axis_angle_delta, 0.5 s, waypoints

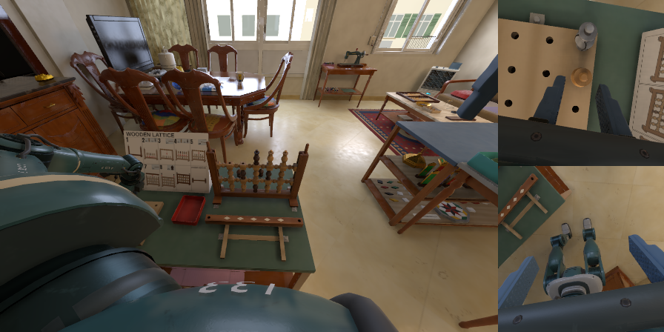R 393 -138 590, 0 0 -100, 0 -100 0, 110. L 239 733 83, -17 39 -90, 92 39 -1, 38. Base. Head 31 41. Camera 102 44 662, 65 39 -65, 52 -86 0

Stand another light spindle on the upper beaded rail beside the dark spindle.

right position: 0.0 0.0 0.0
left position: -0.7 1.6 -3.7
base: 0.0 0.0 0.0
